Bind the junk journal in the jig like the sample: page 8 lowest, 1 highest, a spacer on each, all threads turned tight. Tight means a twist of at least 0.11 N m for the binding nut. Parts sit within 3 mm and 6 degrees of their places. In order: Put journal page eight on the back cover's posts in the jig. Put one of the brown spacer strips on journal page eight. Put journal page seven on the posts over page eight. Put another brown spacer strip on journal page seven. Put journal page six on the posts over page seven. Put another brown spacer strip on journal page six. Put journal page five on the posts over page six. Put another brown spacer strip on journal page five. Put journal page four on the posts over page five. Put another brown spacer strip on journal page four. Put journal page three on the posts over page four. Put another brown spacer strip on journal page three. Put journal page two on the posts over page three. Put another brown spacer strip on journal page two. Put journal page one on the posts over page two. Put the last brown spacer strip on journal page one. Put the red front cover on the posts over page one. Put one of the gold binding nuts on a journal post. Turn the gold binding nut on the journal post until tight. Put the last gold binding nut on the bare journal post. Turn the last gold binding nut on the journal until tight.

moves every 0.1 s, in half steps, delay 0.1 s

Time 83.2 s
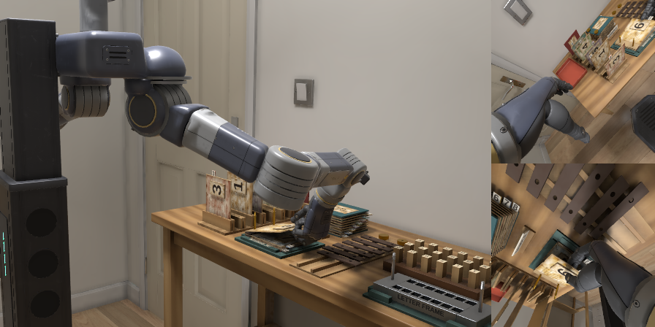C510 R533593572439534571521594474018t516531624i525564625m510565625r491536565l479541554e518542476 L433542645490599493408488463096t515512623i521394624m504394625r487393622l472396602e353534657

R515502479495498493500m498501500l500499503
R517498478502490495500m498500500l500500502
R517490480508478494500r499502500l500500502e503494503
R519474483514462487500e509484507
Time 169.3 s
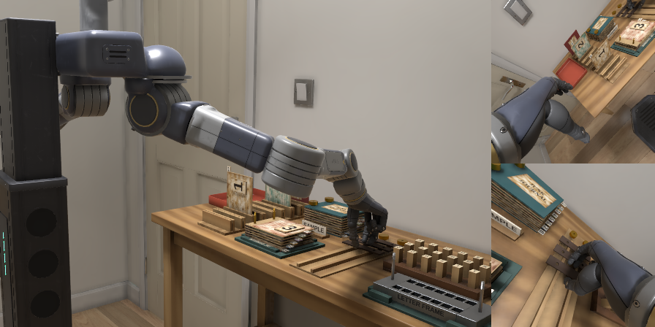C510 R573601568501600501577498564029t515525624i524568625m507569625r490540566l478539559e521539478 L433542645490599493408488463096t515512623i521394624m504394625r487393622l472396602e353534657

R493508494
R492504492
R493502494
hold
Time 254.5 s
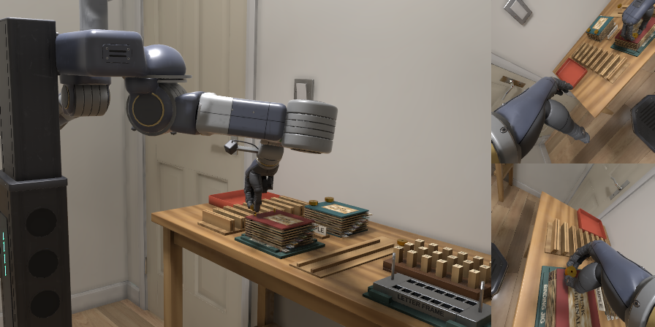C510 R507585590500600501475499597018t515529624i524561625m507564625r490543556l478542551e529522489 L433542645490599493408488463096t515512623i521394624m504394625r487393622l472396602e353534657

R499504498
R499504498
R499504498
hold
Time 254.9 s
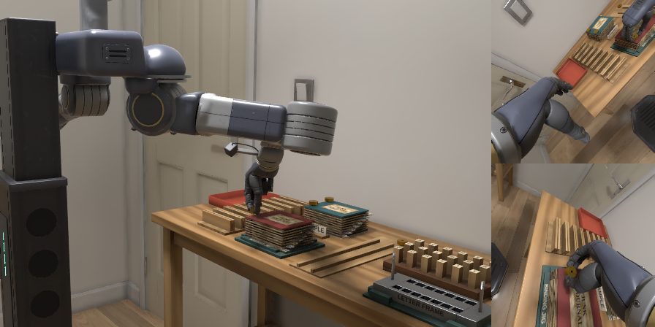C510 R507586590500600501475499597018t515529624i524561625m507564625r490543556l478542551e528523489 L433542645490599493408488463096t515512623i521394624m504394625r487393622l472396602e353534657

R499500498
hold
hold
R497502499502502499500
R497504499500506500500
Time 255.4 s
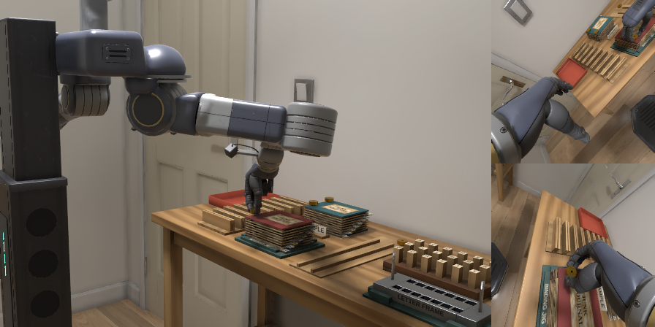C510 R507587590500600501475499597018t515529624i524561625m507564625r490543556l478542551e528523489 L433542645490599493408488463096t515512623i521394624m504394625r487393622l472396602e353534657

R499504498500522500500
R499504498500538500500t502512497i499495499m499493497
R497504499500554500500e499518503
R497504499500566500500
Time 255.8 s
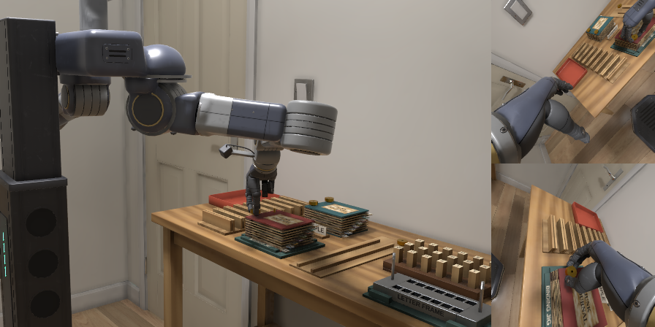C510 R507587590501600501490499600018t514529624i524561625m507564625r490543556l478542551e528523489 L433542645490599493408488463096t515512623i521394624m504394625r487393622l472396602e353534657

R499502498500574500500
R499502498500584500500
R497502499500594500500e503566579
R498502501500600500500
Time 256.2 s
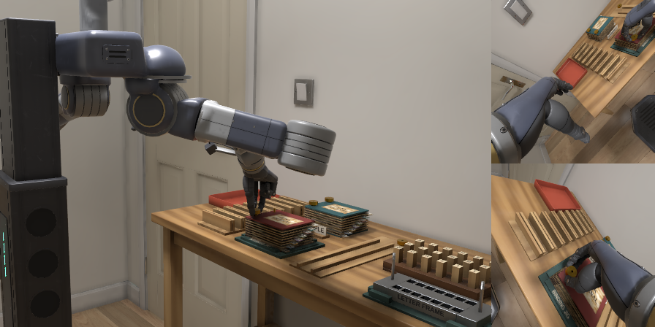C510 R507587590501600501544499590018t515530624i524561626m506564625r490543556l478542551e528534494 L433542645490599493408488463096t515512623i521394624m504394625r487393622l472396602e353534657

R499502498500596500500e495550611
R499502498499580498500
R497502499497558499500
R497502497498532501500
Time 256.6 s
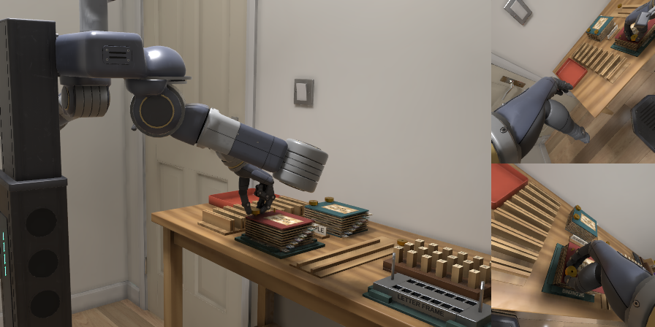C510 R507587591501600500593498537018t515530624i524561626m506564625r490543556l478542551e526547518 L433542645490599493408488463096t515512623i521394624m504394625r487393622l472396602e353534658

R497502497500510500500
Rt503511497
hold
Rt502507498i499496499m500495498
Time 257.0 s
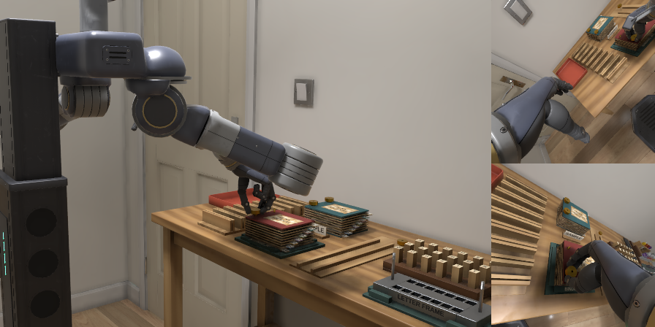C510 R507587591502600501596498529018t515530624i524561626m506564625r490543556l478542551e526547520 L433542645490599493408488463096t515512623i521394624m504394625r487393622l472396602e353534657

R498502496498498501500t500502500i500499500m500499500
R498502496498492501500t499499500i500501500m500501500
R497502497500484500500t499498500i500502500m500502500
R498500496500470500500t500496500i500503500m500503500e509482466
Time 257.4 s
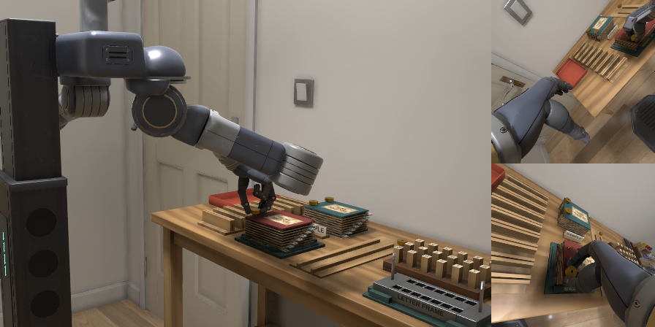C510 R507587591501600500595499531020t515529624i524562626m506565625r490543556l478542551e526547519 L433542645490599493408488463096t515512623i521394624m504394625r487393622l472396602e353534657

R501500497500448500500t500496500i500503500m500503500
R501500497501426502500t500498500e508462412
R498498496501408502500i500503500m500500499r500500503l501498502
R498498496500400500500m500499500r500499504l500499503e500440402
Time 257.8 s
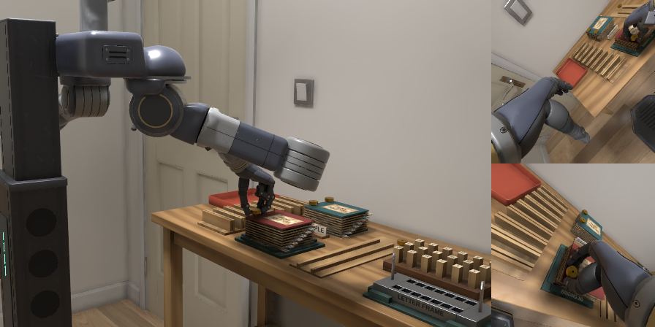C510 R507588591501600500577499564028t515525624i524566626m506569625r490543556l478542551e528541507 L433542645490599493408488463096t515512623i521394624m504394625r487393622l472396602e353534657

R500500496500408500500r500498507l501498505
R501498497501420502500r500499504l500499503e504418457
R500496500501426502500r499501503l501498503
R502496499503432501500r500500502l500499503
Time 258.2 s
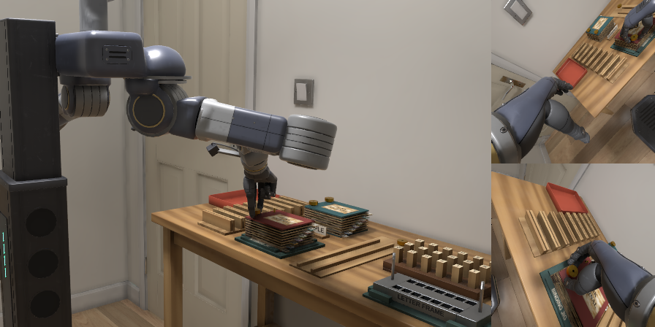C510 R507588590501600499518501598028t515525624i524568626m506568625r490541562l479540556e529527491 L433542644490599493408488463096t515512623i521394624m504394625r487393622l472396602e353534657

R502498499503436501500r500500502
R502498499501438502500
R500498500500432500500r500499501l500500501e505526522
R497498499500424500500r500499501
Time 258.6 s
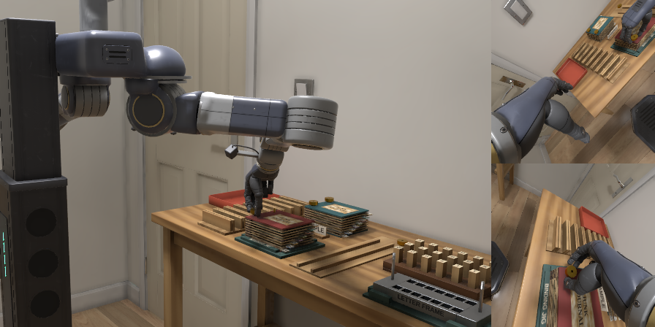C510 R507588590500600500463500593028t515525624i524568626m506568625r490541565l478539559e530523492 L433542645490599493408488463096t515512623i521394624m504394625r487393622l472396602e353534657

R497498499500418500500r500499501e508536549
R497500499500408500500e510524570
R499500498500398500500
R499500498500394500500e506504602
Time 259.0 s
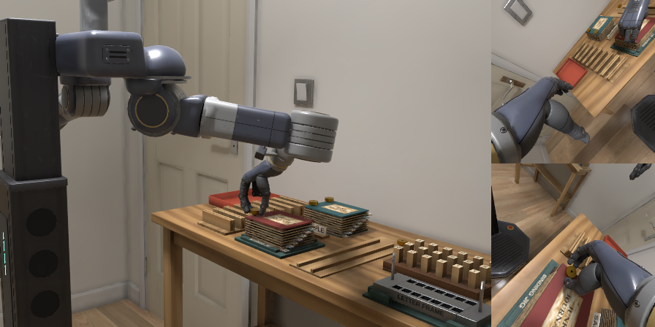C510 R507588590500600500419500559028t515525624i524568626m506568625r490540566l478539559e531528502 L433542645490599493408488463096t515512623i521394624m504394625r487393622l472396602e353534657

R499500498500392500500e501486610
R499498498500392500500
R499498498499398498500e486486595
R499498498501418497500
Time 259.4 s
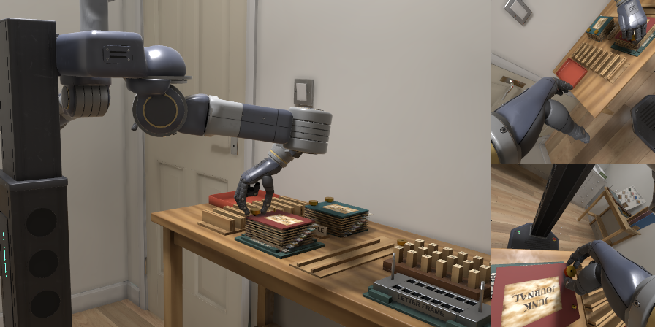C510 R507588590499600500402499481028t515525624i524568626m506568625r490540566l478539559e531527524 L433542645490599493408488463096t515512623i521394624m504394625r487393622l472396602e353534657

R499498498499442498500e487488551
R500500496499470498500
hold
hold
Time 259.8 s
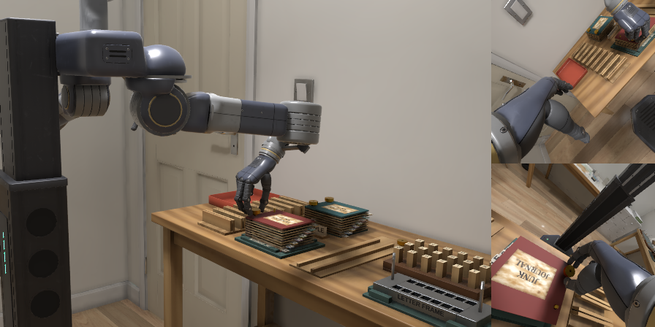C510 R507587591500600500420500439028t515525624i524568626m506568625r490540566l478539559e528525536 L433542645490599493408488463096t515512623i521394624m504394625r487393622l472396602e353534657

hold
R499500498500500500500
Rt500502500i500496499m500498500
Rt500505500i500493499m500495500
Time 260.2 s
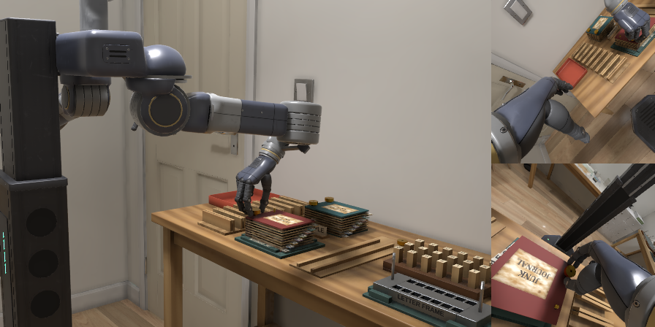C510 R507588591500600500421500439028t515525624i524568626m506568625r490540566l478539559e528525536 L433542645490599493408488463096t515512623i521394624m504394625r487393622l472396602e353534657

Rt500505500m500495500
Rt501500500i500495500m500495500
Rt500499500i500501500m500495500
Rm500494500
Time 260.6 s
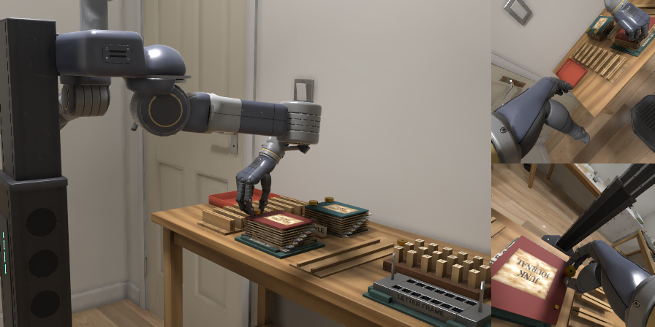C510 R507588590500600500421500439021t515526625i524563626m506562626r490540566l478539559e528525536 L433542645490599493408488463096t515512623i521394624m504394625r487393622l472396602e353534657

Rt500506499i499497499m500499499
Rt501511498i499494499m500497498r500500498l501501498
Rr500500497
R501498497500514500500t501511498i499494499m500495498r500500497l501501497
R501498497500534500500t501510497i499494498r500500497
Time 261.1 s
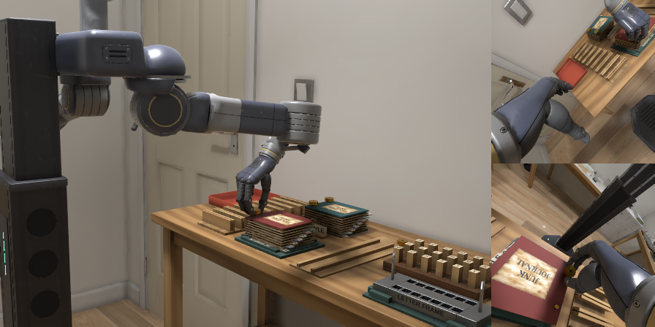C510 R507588591500600500421500439019t515528625i524563626m507561626r490540564l479539558e528525536 L433542645490599493408488463096t515512623i521394624m504394625r487393622l472396602e353534657

R498500496502564499500t502510497i499493498r500500497l500500498e513508444
R498500496502596499500r500500497l500500498
R500500496500612500500i499495499r500500497l500500498e512516395
R500500496500616500500t503513497i499494499m499495498r500501497l500501498e505506389
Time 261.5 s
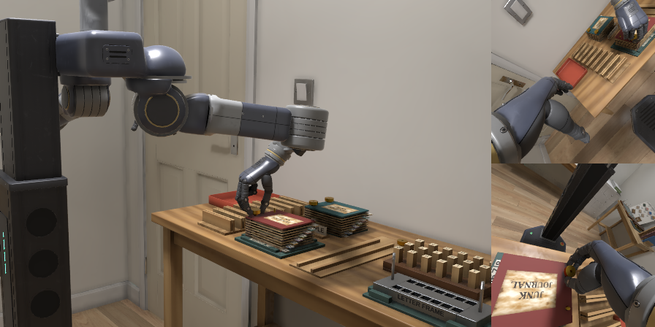C510 R507588591501600500402501483019t514528624i524562625m507561625r490540560l479540555e531528524 L433542645490599493408488463096t515512623i521394624m504394625r487393622l472396602e353534657

R498500496500616500500t504514496i499493498m499494497l500501498
R498500496502616499500t504515496r500501498l500501498e491490395
R498500496503602501500m500494497
R497498497503582501500r499501499l500501499e493452448
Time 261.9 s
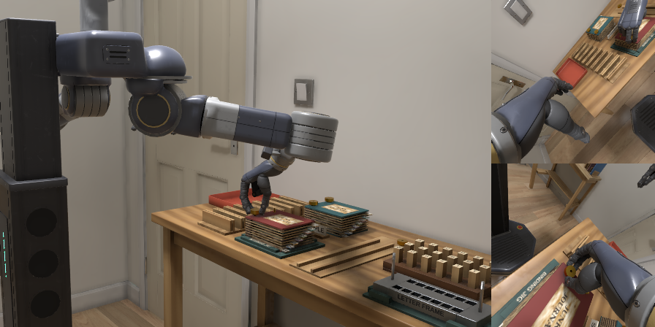C510 R508588591501600499424501565018t514528624i524562626m506561625r490541557l478541552e531527500 L433542645490599493408488463096t515512623i521394624m504394625r487393622l472396602e353534657

R497500497502572499500
R497500497500566500500e499424492
R497500497500558500500r500502499
R497500497499552498500e500432520
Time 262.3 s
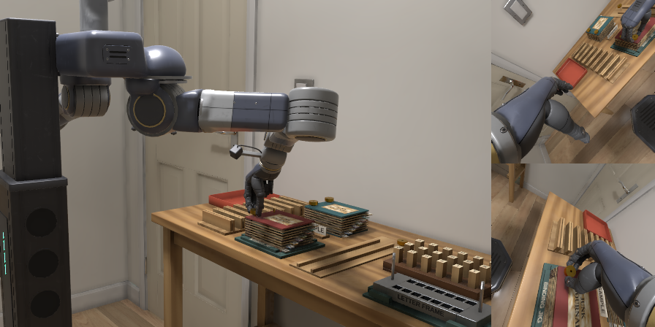C510 R508588590500600500478500597018t514528624i524562626m506561625r490542556l478542551e530511493 L433542645490599493408488463096t515512623i521394624m504394625r487393622l472396602e353534657

R495500498500548500500
R495500498500548500500
R495500498500558500500
R495500498499572498500
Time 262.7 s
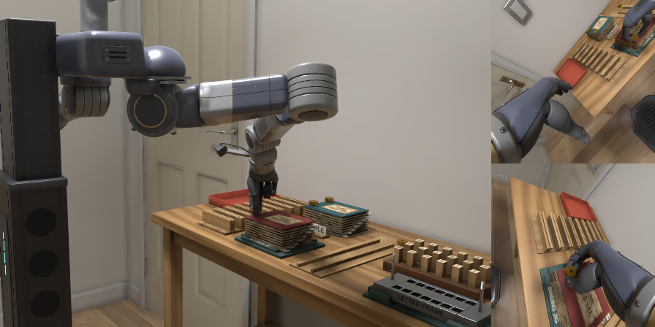C510 R508588590499600499510501599018t514528624i524562626m506561625r490543556l478542551e530508495 L433542645490599493408488463096t515512623i521394624m504394625r487393622l472396602e353534657

R496500500501584497500t505514496i498492497e511570547
R494500500501596497500
R494498502499606498500e505564615
R496498502499594498500
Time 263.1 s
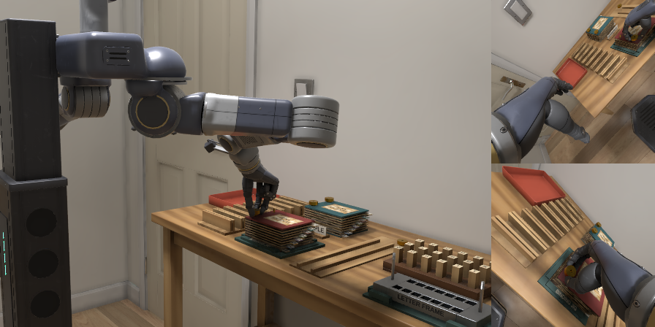C510 R508588590499600500574500567018t514529624i524562625m506561625r490543556l478542551e532526510 L433542644490599493408488463096t515512623i521394624m504394625r487393622l472396602e353534658

R496500502499570498500e492534584
R496498500499540498500
hold
hold
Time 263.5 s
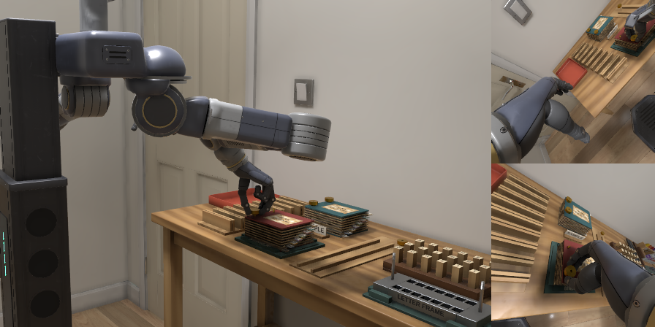C510 R507588590500600501596500528018t514529624i524562625m506561625r490543556l478542551e531531521 L433542645490599493408488463096t515512623i521394624m504394625r487393622l472396602e353534657

hold
Rt504512497i499493498m500495498
R498498501500494500500t501504499i500497499m500498499
R498498501500484500500t500499500i500501500m500501500
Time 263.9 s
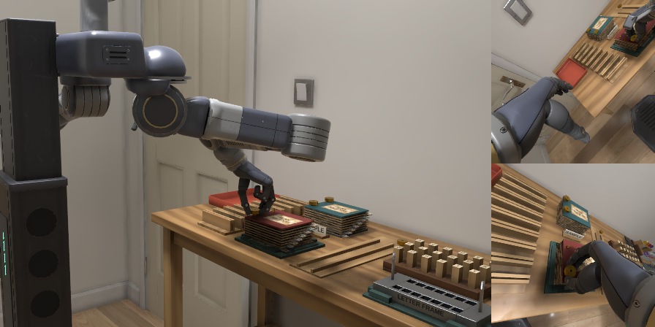C510 R508588590500600500596500529018t514528624i524562625m506561625r490543556l478542551e531531522 L433542645490599493408488463096t515512623i521394624m504394625r487393622l472396602e353534657

R496498502499472498500t500498500i500502500m500502500
R498500501499450498500t500497500i500503500m500503500e506476452
R497500499500428500500t500497500i500503500m500503500
R498498496500410500500e500450402
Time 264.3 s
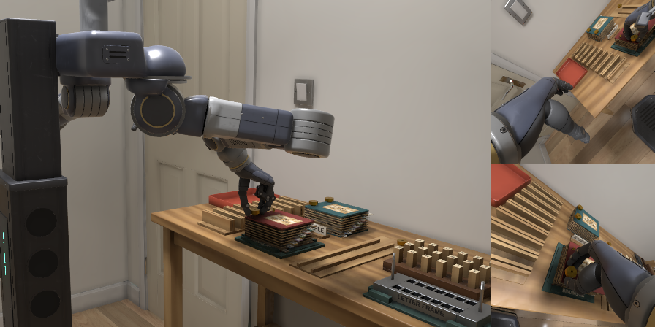C510 R507588591500600500583500556025t514525624i524565625m506564625r490543556l478542551e532528515 L433542645490599493408488463096t515512623i521394624m504394625r487393622l472396602e353534657

R498500496500402500500t501500500
R500500496500410500500t500501500i500501500m500502500r500499502l500499501e489434433
R501498497501422502500t500501500m500502500r500498504l501498503e490420467
R499498498501430502500m500502500r500499503l500499502e490404498
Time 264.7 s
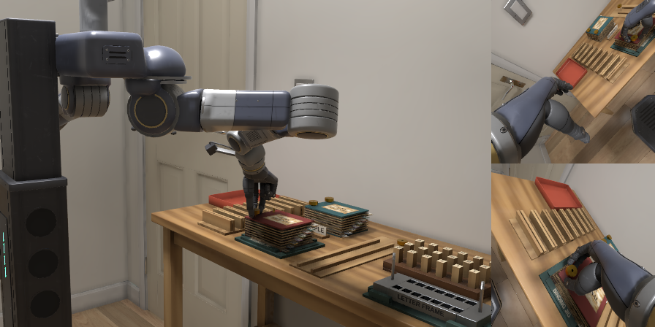C510 R507588590500600499529501596027t515525624i524567625m506567625r490543557l478541552e531516497 L433542644490599493408488463096t515512623i521394624m504394625r487393622l472396602e353535657

R500498500502442499500l500500502
R500498500502452499500r500500502l500500502e493446518
R502498499500458500500e499486507
R502498499500458500500r500500502l500500502
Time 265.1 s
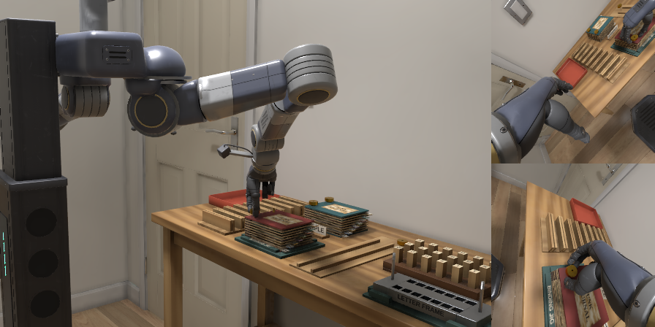C510 R507588590501600499488501599028t514525624i524568625m506568625r490542560l478540555e529499498 L433542645490599493408488463096t515512623i521394624m504394625r487393622l472396602e353534657

R499500498501454502500i500501500r500500502e509568479
R499500498501442502500r500500502l500500502
R497498499500426500500t501500500r500500502
R497498497502414499500r500500502l501500502e508568540
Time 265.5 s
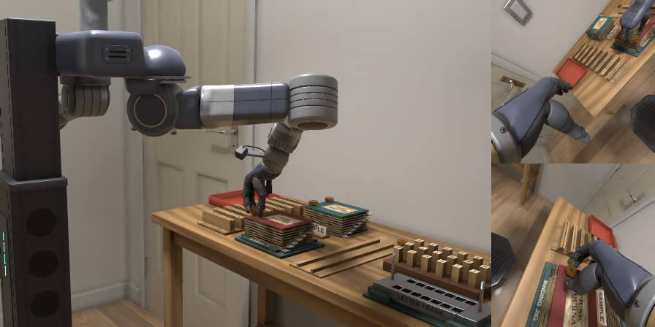C510 R508588590500600499450500587028t514525624i524568625m506568625r490542563l478540557e530512496 L433542645490599493408488463096t515512623i521394624m504394625r487393622l472396602e353534657

R497500499502404499500
R497500499500396500500r500499501e508528592
R497500499499392498500r500499501l500499501
R499498498499392498500r500499501e497502610
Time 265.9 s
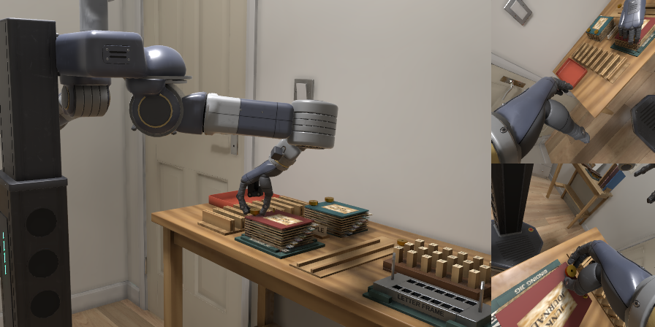C510 R507588590500600500405500530028t515525624i524569625m506568625r490541565l478540558e532523508 L433542645490599493408488463096t515512623i521394624m504394625r487393622l472396602e353534657

R498500496499392498500r500499501e490492609
R499498498499400498500
R501500497499420498500e484488574
R501500497499444498500l501500500
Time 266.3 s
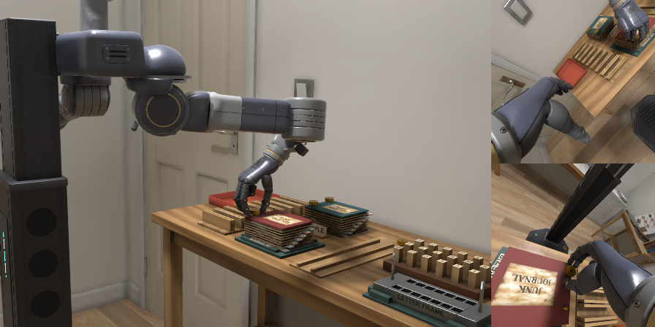C510 R507588591499600500411500455028t515525624i524569625m506568625r490540566l478539559e530523530 L433542645490599493408488463096t515512623i521394624m504394625r487393622l472396602e353534657

R501498497499472498500
hold
hold
hold
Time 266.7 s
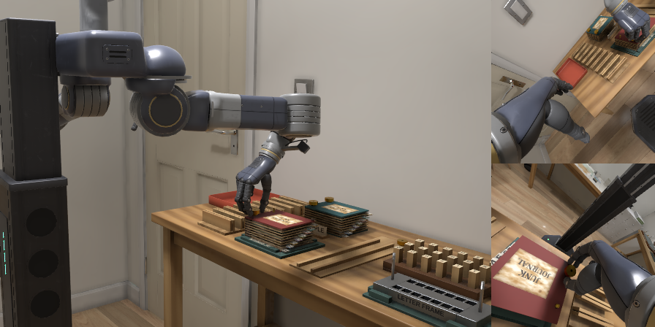C510 R507588591500600500421500439028t515525624i524569625m506568625r490540566l479539559e529521537 L433542645490599493408488463096t515512623i521394624m504394625r487393622l472396602e353534657

hold
Rt500502500i500497500m500498500
R498500496t500504500i500495500m500495500
Rt500504500i500495500
Rt500504500i500495500m500495500
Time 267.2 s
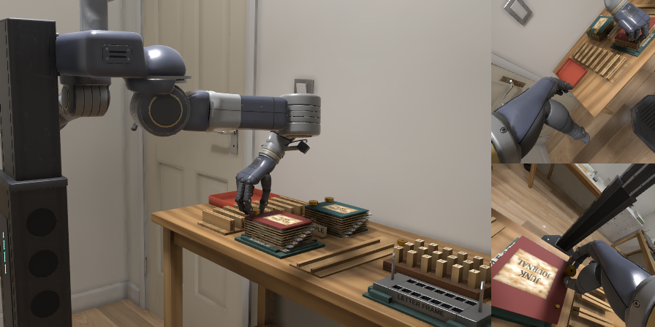C510 R507588590500600500421500439022t515528624i524565626m506565625r490540566l479539559e529521536 L433542645490599493408488463096t515512623i521394624m504394625r487393622l472396602e353534657

Rt500501500i499499500m500499500
Rt500506499i499497499m500497499r500500499l500500499
Rt501512497i499495498m500495497r500500497l500500497
Rt501514496i499493498m500493497
Rr500500497l501500497
Rt501514496i499492498m499492497r500500497e499512498
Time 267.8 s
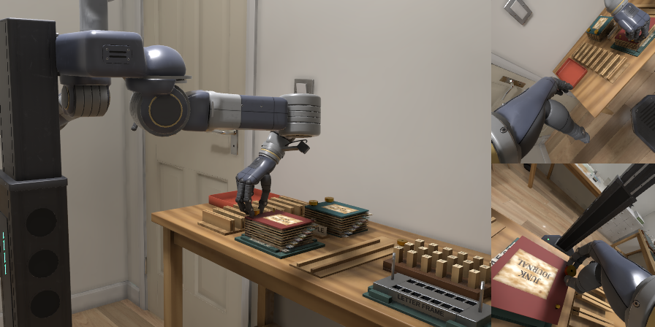C510 R507588590500600500420500439019t515530624i524563625m507564625r490540563l479539557e529521536 L433542645490599493408488463096t515512623i521394624m504394625r487393622l472396602e353534657

Rt501513496l501501498e499522498
Rr500500497l500500498e498528496
R499498498500512500500
R499498498500530500500m500493498r500501497l500500498e505508476
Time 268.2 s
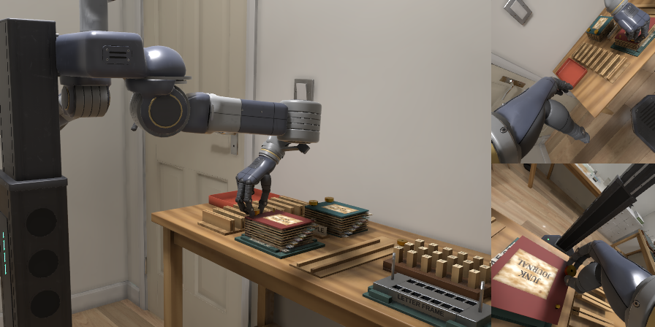C510 R507588590500600500420500439018t515530624i524563625m506563625r490540560l479540554e528525536 L433542645490599493408488463096t515512623i521394624m504394625r487393622l472396602e353535657

R499500498502560499500e512506451
R498500496502592499500
R500500496500612500500r499501499l500501499
R501500497501616502500e503526388
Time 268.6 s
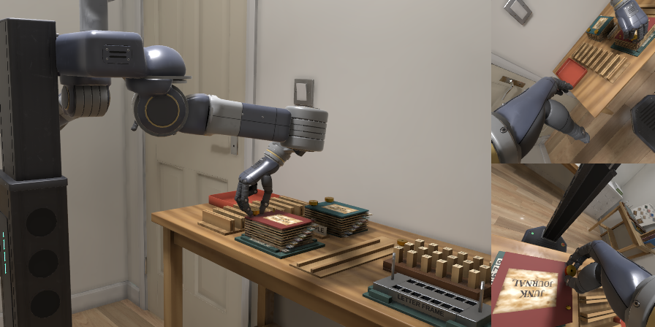C510 R507588590501600500402501480018t515530624i525563625m506562625r490541557l479540552e531528524 L433542645490599493408488463096t515512623i521394624m504394625r487393622l472396602e353535657

R501500497500616500500
R499500498500616500500r500502499l500501499e490498394
R499500498502604499500
R499500498502584499500e493462442
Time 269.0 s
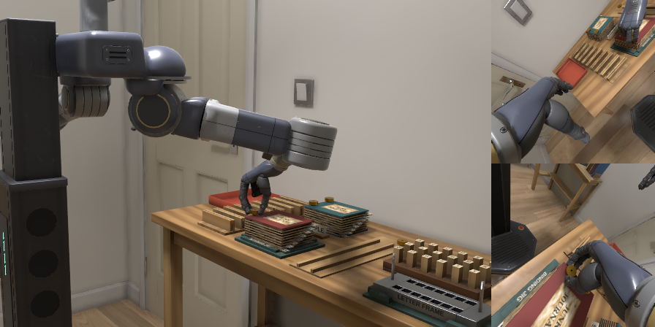C510 R507588590500600499423501563018t515530624i525563625m506562625r490542556l478541551e530531500 L433542645490599493408488463096t515512623i521394624m504394625r487393622l472396602e353535657

R499500498500574500500e502416473
R499500498500568500500e504398494
R499500498500562500500
R499500498500556500500
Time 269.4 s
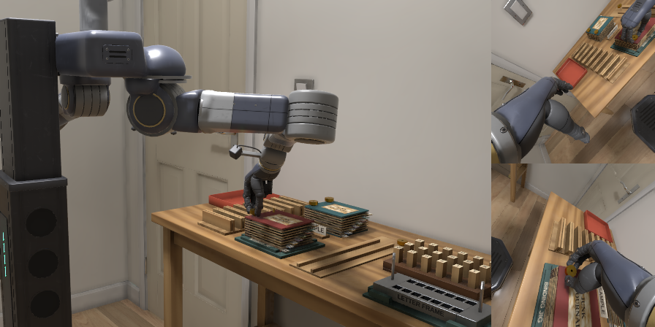C510 R507588590500600499471501596018t515530624i525563625m506562625r490543556l478542551e530516493 L433542645490599493408488463096t515512623i521394624m504394625r487393622l472396602e353534657

R499500498501554502500
R499500498501556502500
R499500498500566500500
R499500498499578498500
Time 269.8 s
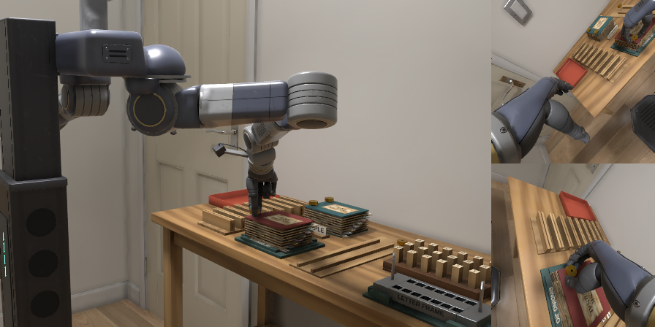C510 R507588590499600500513500599018t514530624i525563625m506562625r490543556l478542551e530512494 L433542645490599493408488463096t515512623i521394624m504394625r487393622l472396602e353534657

R500500500499588498500e509574557
R500500500500602500500e507564595
R500500500500606500500
R500500500499588498500t503514496e493546603
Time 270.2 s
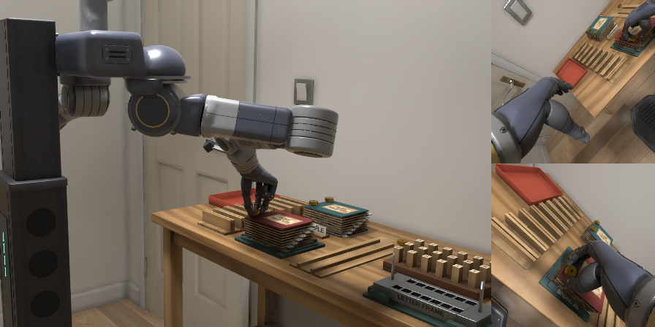C510 R507588590499600501578500563018t514529624i525562625m506562625r490543556l478542551e531531511 L433542645490599493408488463096t515512623i521394624m504394625r487393622l472396602e354534657

R499500498499562498500
R499500498497532499500
R499500498498510501500
hold
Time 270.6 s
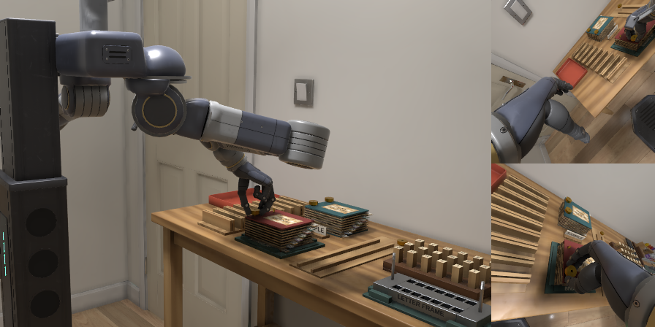C510 R507588590500600500596500530018t514529624i525562625m506562625r490543556l478542551e530535521 L433542645490599493408488463096t515512623i521394624m504394625r487393622l472396602e354534657

hold
Rt502509498i498495499m500496499
R499500498500496500500t500502500i500499500m500499500
R499500498500486500500t500499500i500501500m500501500
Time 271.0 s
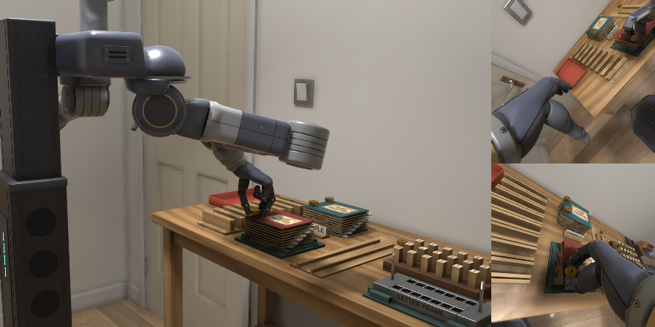C510 R507588590500600500596500529018t514529624i524562626m506562625r490543556l478542551e530535521 L433542645490599493408488463096t515512623i521394624m504394625r487393622l472396602e353534657

R499500498500472500500t500498500i500502500m500502500e505484472
R499500498500452500500t500497500i500504500m500504500
R499500498500430500500e507460423
R498500496500412500500t500498500
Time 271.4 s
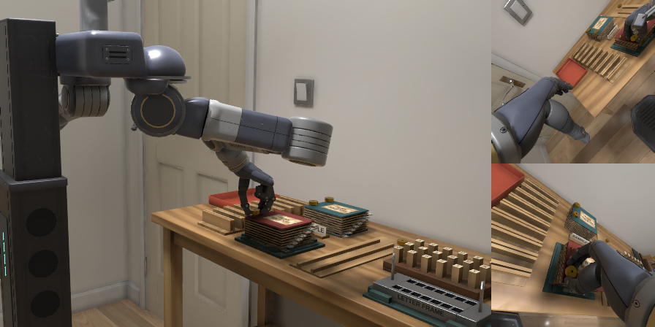C510 R507588591500600500587500549024t514526624i524565626m505565626r490543556l478542551e531532514 L433542645490599493408488463096t515512623i521394624m504394625r487393622l472396602e353534657

R498498496500402500500t501500500i500502500m500502500r500499502l500499501e495442402
R498498496501410502500r500497503l500498504
R501498497501422502500i499501500m501501500r500498506l500499503e493424462
R499500498501430502500r500499505l501499505e495406493
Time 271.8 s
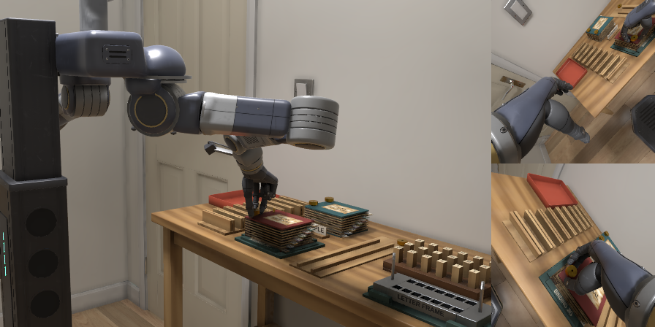C510 R507588590500600499536501593028t515525624i525568626m505568626r490541558l478541552e531520496 L433542644490599493408488463096t515512623i521394624m504394625r487393622l472396602e353534657

R500498500503440501500
R502496499502450499500r500500502l501499504
R502498499502452499500r500500502l500500502e500494500
R502500499500452500500r500500502l500500502
